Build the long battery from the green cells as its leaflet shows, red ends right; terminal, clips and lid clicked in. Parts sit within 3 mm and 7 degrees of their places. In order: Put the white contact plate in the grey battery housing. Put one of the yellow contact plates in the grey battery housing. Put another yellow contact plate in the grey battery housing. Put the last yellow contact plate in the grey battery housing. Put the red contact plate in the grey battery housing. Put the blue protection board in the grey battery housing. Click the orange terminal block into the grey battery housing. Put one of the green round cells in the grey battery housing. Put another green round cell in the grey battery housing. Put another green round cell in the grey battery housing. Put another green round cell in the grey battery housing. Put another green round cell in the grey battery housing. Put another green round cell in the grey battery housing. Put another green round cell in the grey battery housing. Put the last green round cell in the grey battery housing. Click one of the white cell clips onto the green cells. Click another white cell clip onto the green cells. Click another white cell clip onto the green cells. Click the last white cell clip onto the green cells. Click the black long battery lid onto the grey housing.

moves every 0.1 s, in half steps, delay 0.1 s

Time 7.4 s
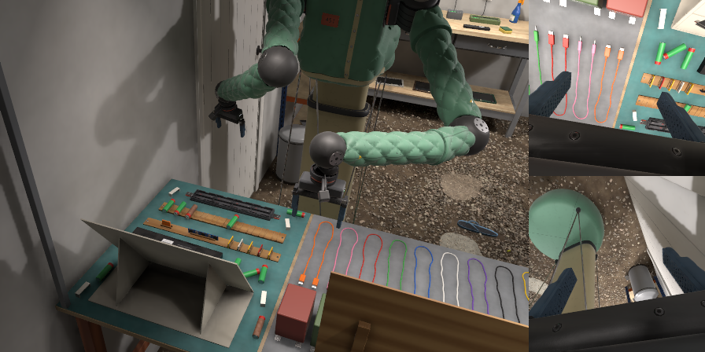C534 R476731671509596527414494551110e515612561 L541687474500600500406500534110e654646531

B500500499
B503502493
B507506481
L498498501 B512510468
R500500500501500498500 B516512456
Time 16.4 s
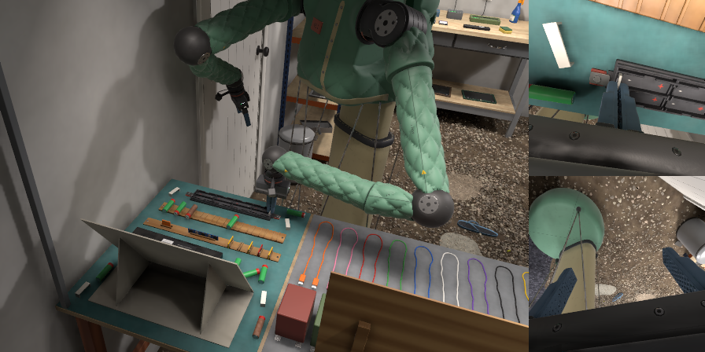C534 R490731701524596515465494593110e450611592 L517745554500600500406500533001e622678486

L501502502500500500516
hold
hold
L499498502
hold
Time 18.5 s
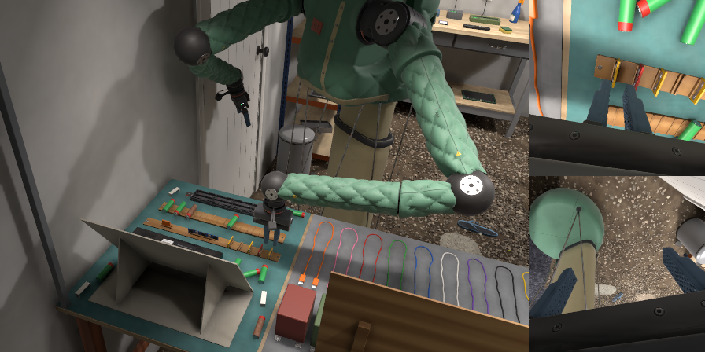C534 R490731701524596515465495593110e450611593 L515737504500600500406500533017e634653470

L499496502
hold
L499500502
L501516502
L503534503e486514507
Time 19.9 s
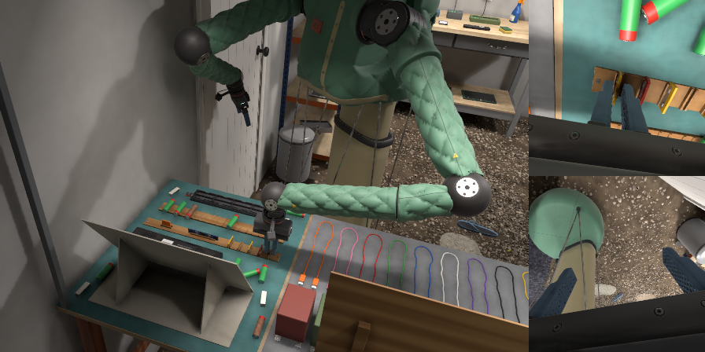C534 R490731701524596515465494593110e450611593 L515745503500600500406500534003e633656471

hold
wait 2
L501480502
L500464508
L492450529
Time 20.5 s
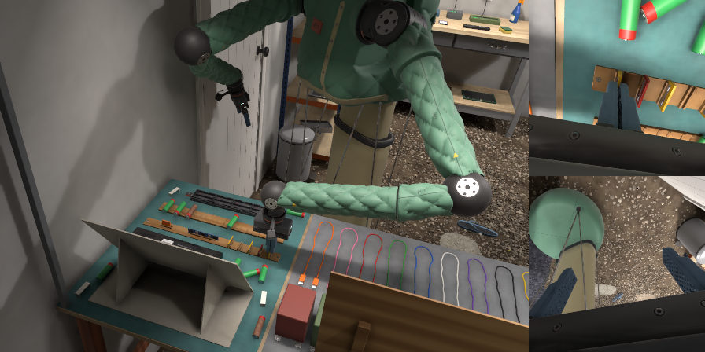C534 R490731701524596515465494593110e450611593 L515743503500600499406500534001e633656471

L484450560
L476464593
L469484618e440558525
L465498632e429570535
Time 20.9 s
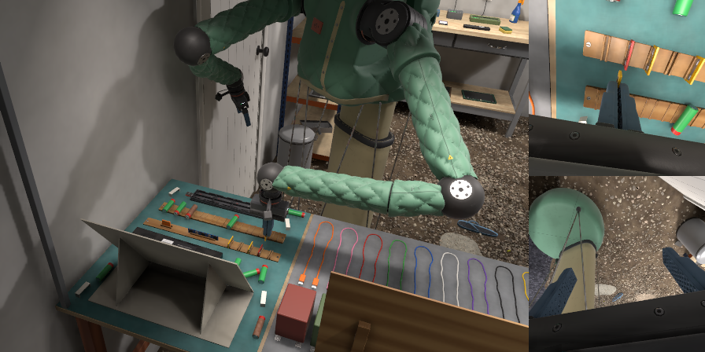C534 R490731701524596515465494593110e450611593 L512735516500600499406500534001e629658472

L465502633500498500500e425574542
L468502630e426574547
L469504624e427570551
L473506613e431562550
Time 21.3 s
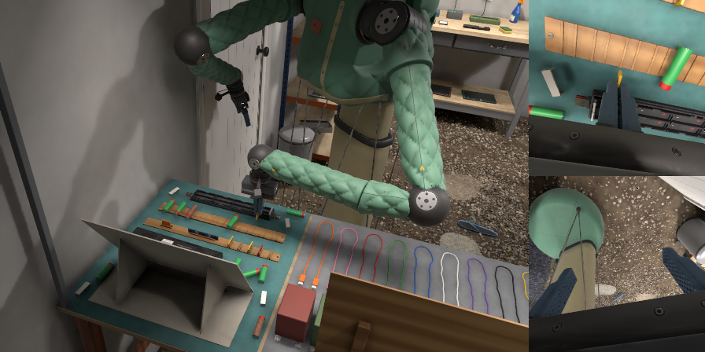C534 R490731701524596515465494593110e450611592 L504736546500600499406500533001e612676482

L478510593
L484514562
L492514537
L498508516
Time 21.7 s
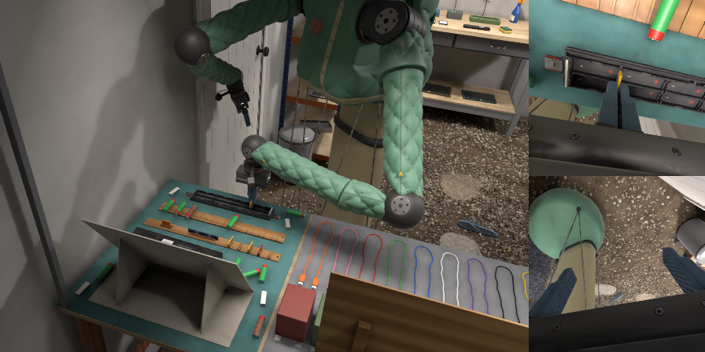C534 R490731701524596515465495593110e450611592 L500739559500600499406500533001e604683489

hold
hold
hold
L499510502502500501500
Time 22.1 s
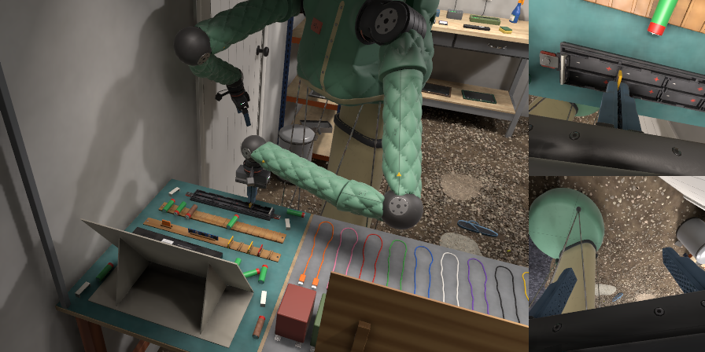C534 R490731701524596515465494593110e450611592 L500740560500600499406500533001e604684490

L499522502
L501528502
L501524502
L501514502
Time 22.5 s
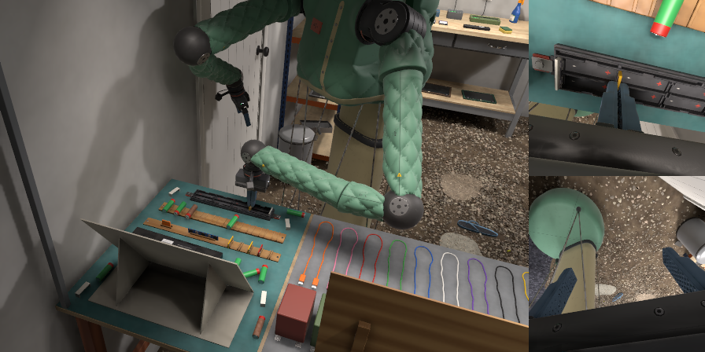C534 R490731701524596515465494593110e450611592 L500744560500600500406500533001e605685491

hold
hold
L501500502501500498516
hold
hold
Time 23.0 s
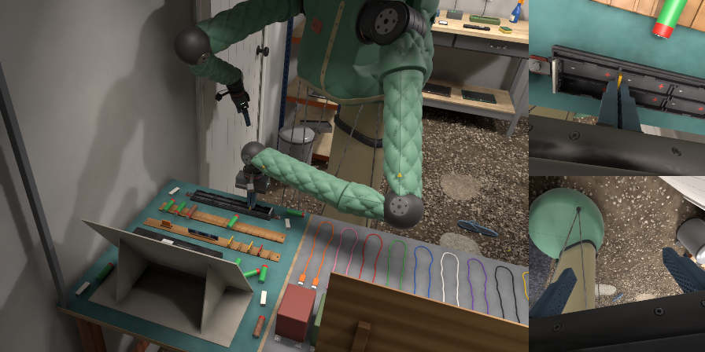C534 R490731701524596515465494593110e450611592 L500745560500600500406500533001e605686491

hold
hold
hold
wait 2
L499480502
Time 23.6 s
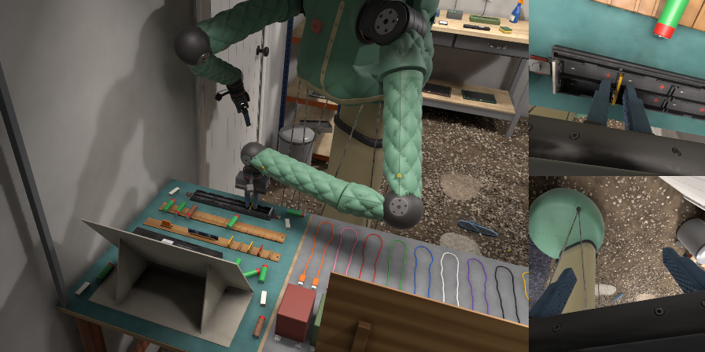C534 R490731701524596515465494593110e450611592 L500746560501600500406500533017e605686491

L500462494
L499454465e499470471
L500460430
L501472395
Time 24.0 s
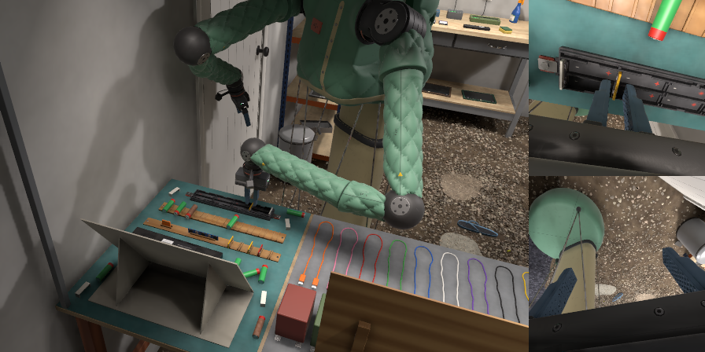C534 R490731701524596515465495593110e450611592 L500740557500600500406500533017e605683489

L500486374
L501494364
L498498365e532442457
L499498378498502501500
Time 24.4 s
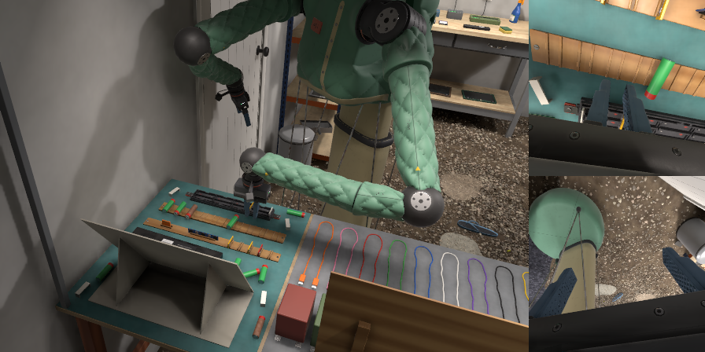C534 R490731701524596515465494593110e450611592 L500737533501600501406500533017e613672479

L498496398
L500496430
L501496457
L500498484
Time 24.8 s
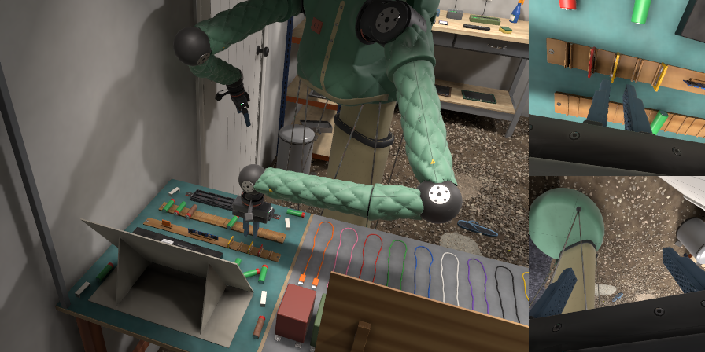C534 R490731701524596515465494593110e450611593 L499737511500600500406500534017e618663473

L501498496
hold
hold
L501516504500498500500
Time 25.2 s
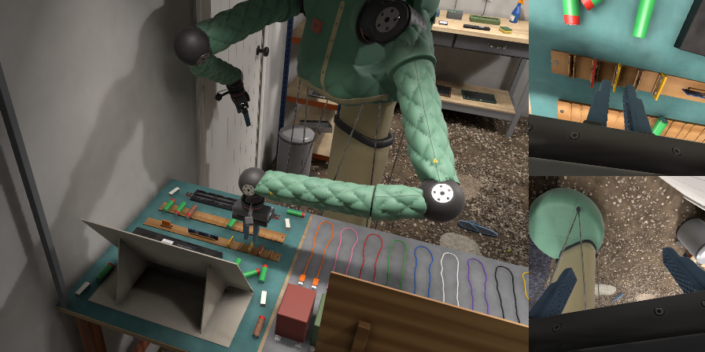C534 R490731701524596515465494593110e450611592 L499737508500600500406500534017e619662473

L503534505
L503538505
L499530502
L499516502
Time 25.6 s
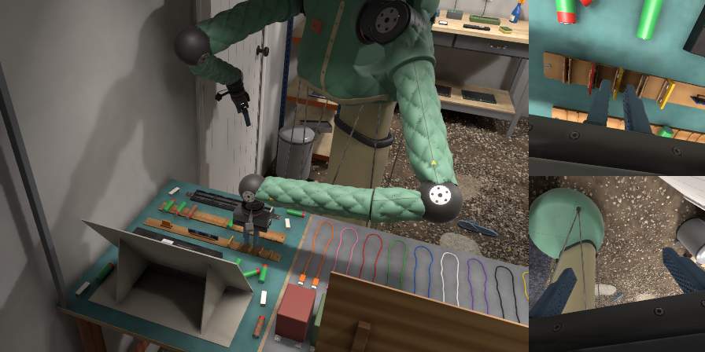C534 R490731701524596515465494593110e450611592 L500743509500600500406500533017e619664474

hold
hold
hold
L501496502500500500482
hold
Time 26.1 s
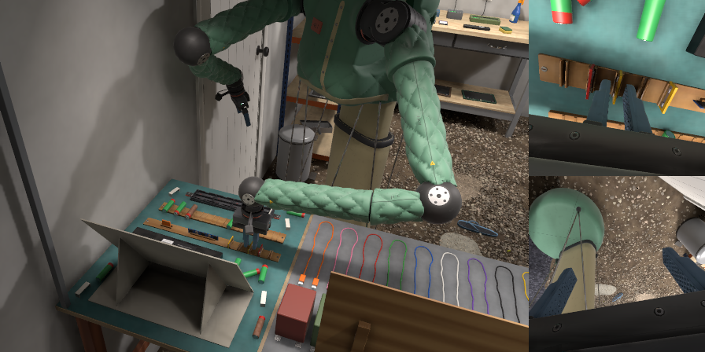C534 R490731701524596515465494593110e450611592 L499745508500600500406500533017e619665475

hold
hold
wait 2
L501480502
L498464508
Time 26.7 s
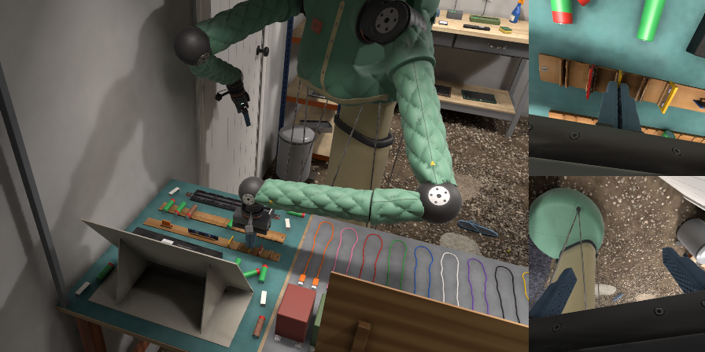C534 R490731701524596515465494593110e450611592 L500745508500600500406500533001e619665475

L492450531
L484450562e462510502
L473464594
L465482617
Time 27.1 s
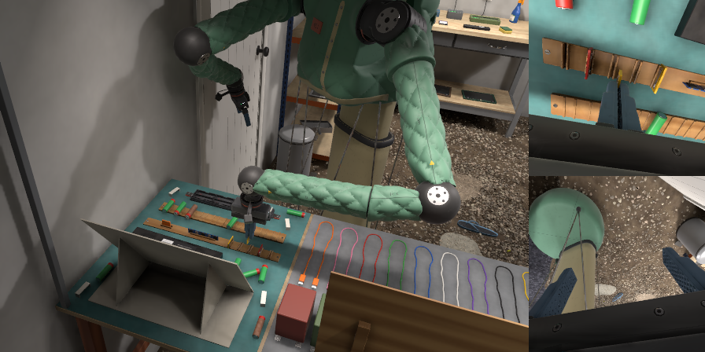C534 R490731701524596515465494593110e450611593 L498737514500600500406500533001e616665474

L463498633
L464502631e421560550
L466504630e420558553
L467504628e421556558
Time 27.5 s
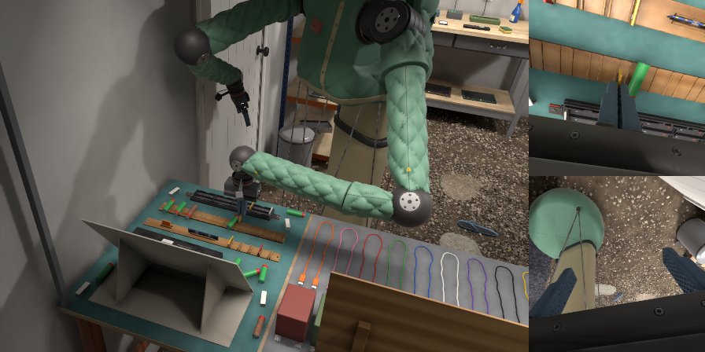C534 R490731702524596515465495593110e450611592 L490735539500600500406500533001e603676482

L470506614e429550558
L474510590e442538549
L484514562
L490514537
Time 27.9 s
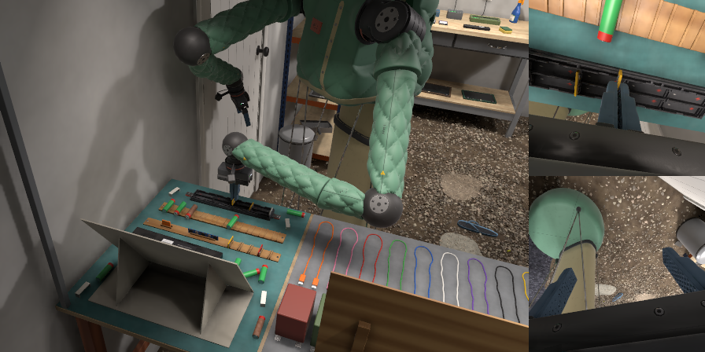C534 R490731701524596515465495593110e450611592 L484737561500600500406500533001e589686493

L496506515
hold
L501498502
hold
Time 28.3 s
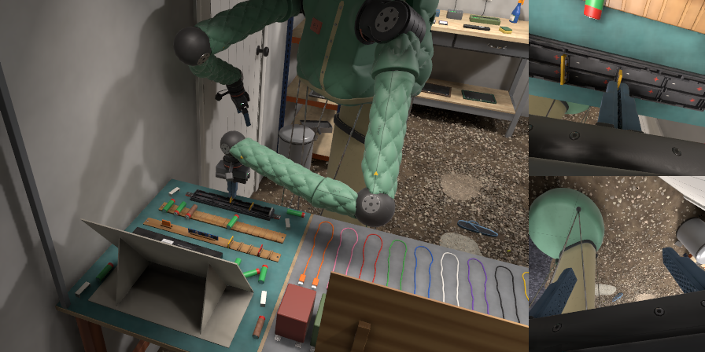C534 R490731701524596515465494593110e450611592 L482739566500600500406500533001e587689496

hold
hold
L501510502
L501522502
L501528502
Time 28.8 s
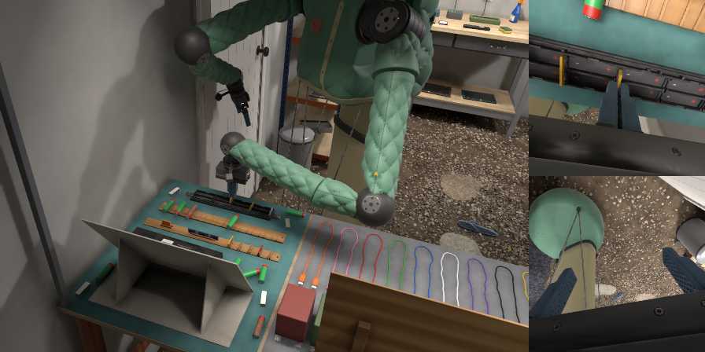C534 R490731701524596515465494593110e450611592 L483741566500600500406500533001e587689496

L501524502
L501514502
hold
hold
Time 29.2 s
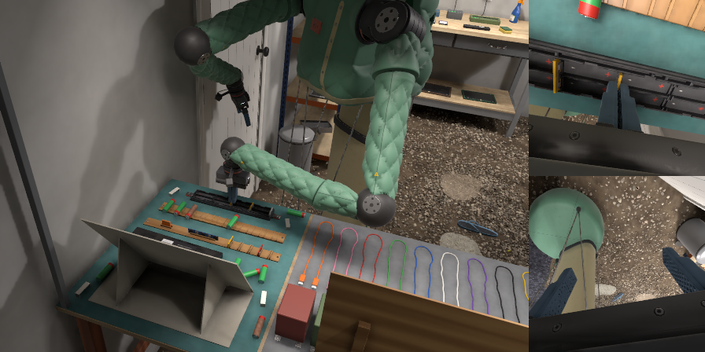C534 R490731701524596515465494593110e450611592 L483745566500600500406500533001e588690498

L501500502498500499516
hold
hold
hold
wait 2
